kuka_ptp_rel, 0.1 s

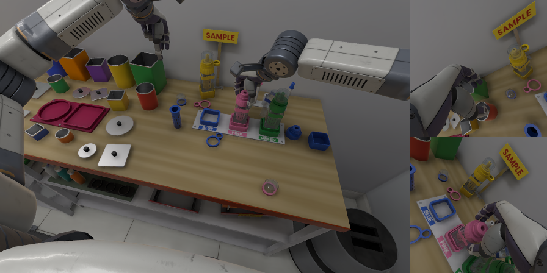R joints 99 24 -102 92 72 -54 47, 613 0 135, 0 -1 -100, 87 50 -1, 57, tips 15 11 124, 24 82 125, 6 83 125, -10 40 66, -21 39 60. L joints 88 48 -68 91 60 -87 48, 649 279 243, 0 1 -100, -99 -17 0, 48, tips 15 -15 124, 24 -78 125, 6 -79 125, -10 -40 66, -21 -39 59. Torso joints 646. Base. Camera 123 17 530, 60 14 -78, 23 -97 0

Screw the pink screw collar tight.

R: PTP_REL {A1 -1.66, A2 0.54, A3 2.13, A4 -2.41, A5 6.91, A6 0.73, A7 -14.29}
R: GRIP(56.3)
L: PTP_REL {A1 0.02, A2 -0.06, A3 -0.02, A4 -0.01, A5 -0.03, A6 -0.04, A7 0.04}
L: GRIP(48.1)
